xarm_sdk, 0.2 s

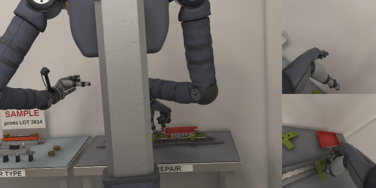R 413 -133 65, 0 0 -100, 62 -78 0, 15, tips 15 25 124, 15 67 125, 7 43 74, -10 40 66, -22 39 59. L 456 158 278, 39 -92 6, -91 -40 -11, 96, tips 15 12 123, 21 -106 124, 4 -106 125, -13 -107 122, -28 -104 102. Camera -1419 21 527, 98 -5 -17, -6 -100 -6
right.set_servo_cartesian([413.2, -132.8, 65.1, -180.0, 0.1, 38.4])
right.set_gripper_position(134)
right.move_thumb(14.9, 25.1, 124.1)
right.move_index(14.8, 67.1, 124.9)
right.move_middle(6.7, 43.3, 73.8)
right.move_ring(-9.8, 40.1, 65.7)
right.move_little(-21.7, 39.1, 59.3)
left.set_servo_cartesian([456.5, 157.7, 277.7, -63.9, -82.7, 177.4])
left.set_gripper_position(850)
left.move_thumb(15.0, 12.0, 123.1)
left.move_index(21.1, -105.6, 124.2)
left.move_middle(4.0, -106.2, 125.3)
left.move_ring(-12.6, -106.9, 121.5)
left.move_little(-28.1, -104.4, 102.2)

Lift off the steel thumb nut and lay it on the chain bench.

right.set_servo_cartesian([413.2, -132.1, 65.1, -180.0, 0.2, 38.5])
right.set_gripper_position(96)
right.move_thumb(14.9, 28.5, 124.1)
right.move_index(14.6, 64.6, 124.7)
right.move_middle(6.6, 43.9, 73.4)
right.move_ring(-9.9, 40.0, 65.2)
right.move_little(-21.2, 38.9, 58.7)
left.set_servo_cartesian([456.5, 158.5, 277.7, -63.6, -82.7, 177.0])
